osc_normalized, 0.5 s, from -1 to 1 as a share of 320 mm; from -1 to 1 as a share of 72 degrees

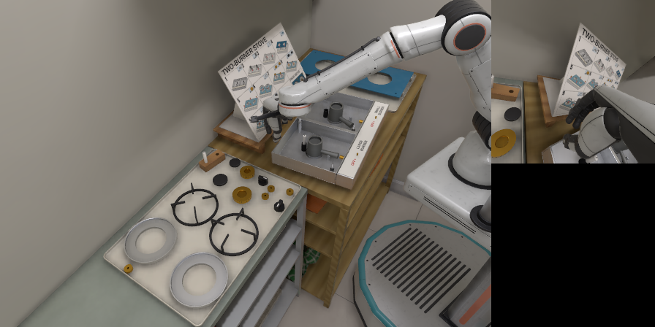R 574 405 124, 9 -4 -99, 92 -39 10, 22, tips 21 44 177, 33 88 178, 9 88 178, -14 57 94, -31 56 85. Base. Camera -181 983 942, 61 -36 -71, -58 -81 -8

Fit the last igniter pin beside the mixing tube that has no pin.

[0.184, 0.351, 0.001, -0.003, -0.006, 0.225, 0.67, 0.000, 0.000, 0.000, 0.000, 0.000, 0.000, 0.000, 0.000, 0.000, 0.000, 0.000, 0.000, 0.000, 0.000, 0.000, 0.000, 0.000, 0.000]
